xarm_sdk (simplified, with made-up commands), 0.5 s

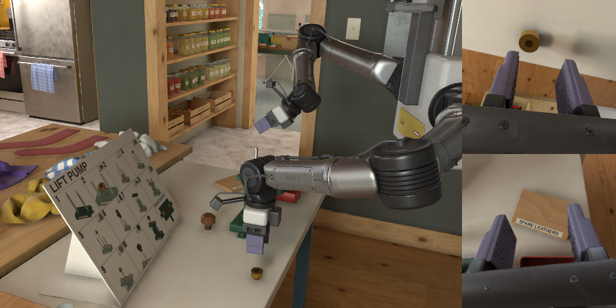R 494 -213 213, 75 -25 -62, -32 -95 0, 57. L 506 317 78, 0 0 -100, -24 -97 0, 42. Base. Camera 534 1226 617, 4 -94 -33, -100 -5 3
right.set_servo_cartesian([493.6, -212.9, 212.8, 180.0, -51.9, -18.8])
right.set_gripper_position(520)
left.set_servo_cartesian([505.6, 317.1, 77.7, 179.9, -0.1, -14.2])
left.set_gripper_position(380)
base.move(0.0, 0.0, 0.0)

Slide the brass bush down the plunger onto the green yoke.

right.set_servo_cartesian([493.6, -213.0, 212.8, 179.9, -52.0, -18.7])
left.set_servo_cartesian([505.1, 330.8, 38.1, 180.1, -0.4, -19.0])
base.move(-0.1, 0.1, 0.0)
